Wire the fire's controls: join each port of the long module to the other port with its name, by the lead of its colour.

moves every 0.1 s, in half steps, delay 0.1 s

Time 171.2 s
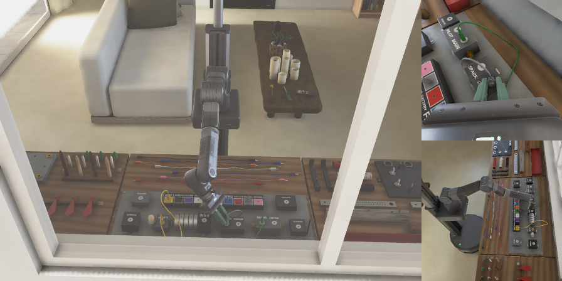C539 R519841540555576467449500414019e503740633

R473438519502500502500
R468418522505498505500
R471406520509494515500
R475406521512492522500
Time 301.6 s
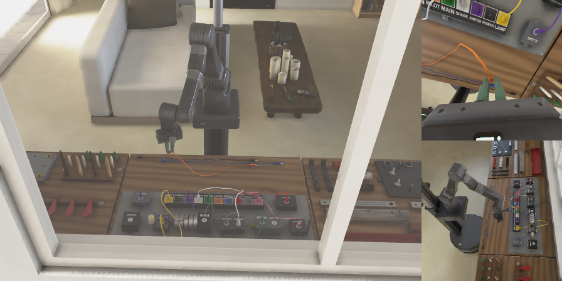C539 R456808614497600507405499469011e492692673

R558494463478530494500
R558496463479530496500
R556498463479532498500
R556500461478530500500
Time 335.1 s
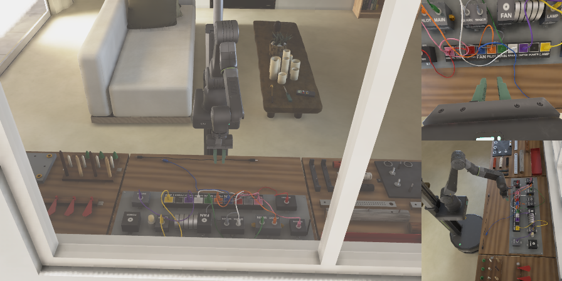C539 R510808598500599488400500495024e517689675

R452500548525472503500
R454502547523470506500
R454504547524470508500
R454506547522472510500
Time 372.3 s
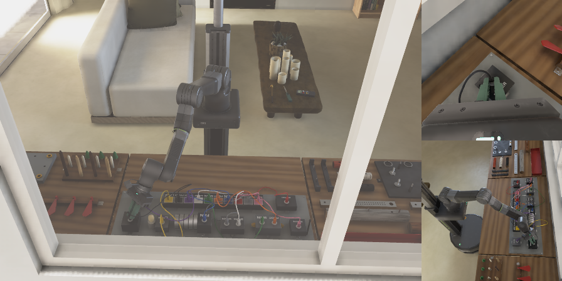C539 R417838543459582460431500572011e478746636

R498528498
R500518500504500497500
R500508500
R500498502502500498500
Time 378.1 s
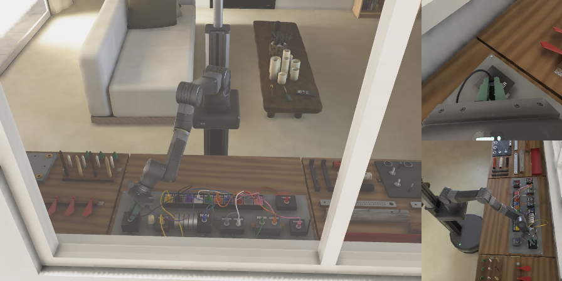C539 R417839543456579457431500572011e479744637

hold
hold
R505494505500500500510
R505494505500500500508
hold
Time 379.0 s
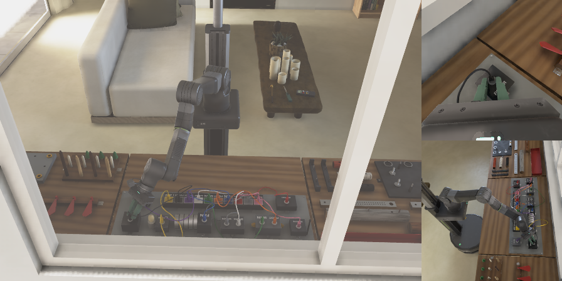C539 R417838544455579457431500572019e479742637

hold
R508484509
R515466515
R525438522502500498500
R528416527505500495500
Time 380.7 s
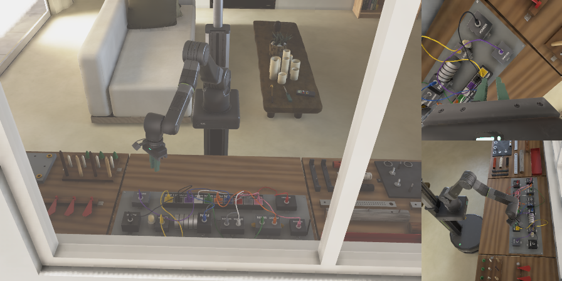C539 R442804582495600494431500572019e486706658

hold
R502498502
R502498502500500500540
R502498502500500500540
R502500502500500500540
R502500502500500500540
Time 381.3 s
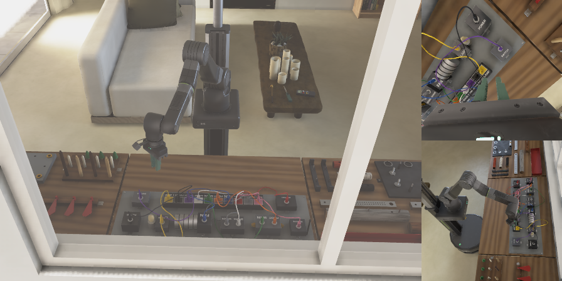C539 R443804582496600496431500573019e486705658

R502498502500500500540
R500498502500500500540
R500498502500500500540
R500498502500500500540
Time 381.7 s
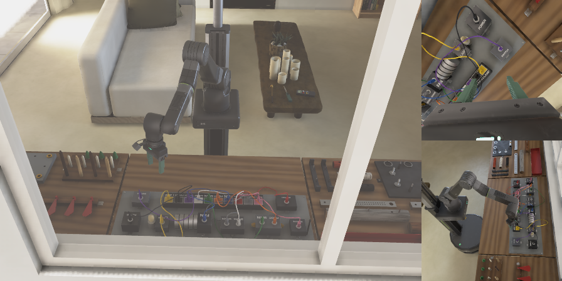C539 R443804582496600496431500573078e486706658

R502498502500500500522
hold
hold
hold
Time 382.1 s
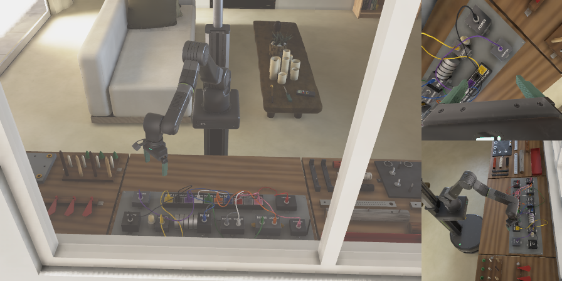C539 R443804582496600496431500573110e486706658

hold
hold
hold
hold
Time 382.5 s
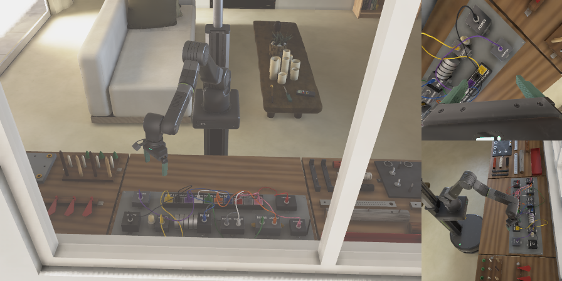C539 R443804582496600496431500573110e486706658

hold
hold
hold
hold
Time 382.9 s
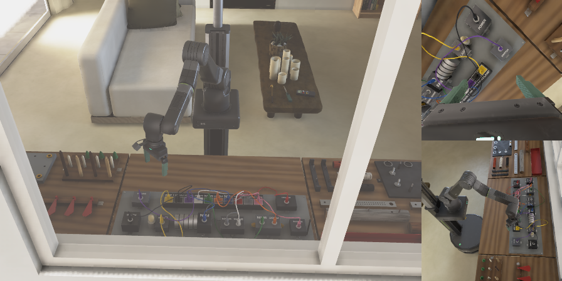C539 R443804582496600496431500573110e486706658

done
